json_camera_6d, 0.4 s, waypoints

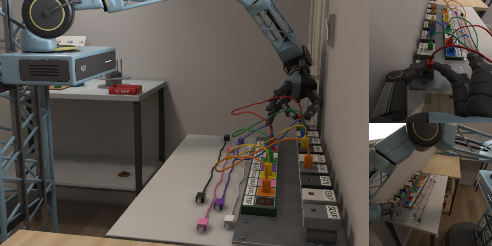R 360 -28 1473, -13 70 -70, -99 -2 17, 12, tips 0 -21 176, 30 95 176, 0 15 178, -30 95 176. Base. Camera 394, 0 -97 -22
{"arm": {"position": [0.360, -0.028, 1.473], "rotation": [-0.100, -0.712, -0.695, -0.986, -0.022, 0.165], "gripper": 0.012, "thumb": [0.000, -0.021, 0.176], "index": [0.030, 0.095, 0.176], "middle": [0.000, 0.015, 0.178], "ring": [-0.030, 0.095, 0.176]}, "base": [0.000, 0.000, 0.000]}

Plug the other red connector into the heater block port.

{"arm": {"position": [0.362, -0.027, 1.475], "rotation": [-0.099, -0.712, -0.695, -0.986, -0.024, 0.165], "gripper": 0.000, "thumb": [0.000, -0.009, 0.172], "index": [0.030, 0.094, 0.176], "middle": [0.000, -0.002, 0.171], "ring": [-0.030, 0.095, 0.176]}, "base": [0.000, 0.000, 0.000]}
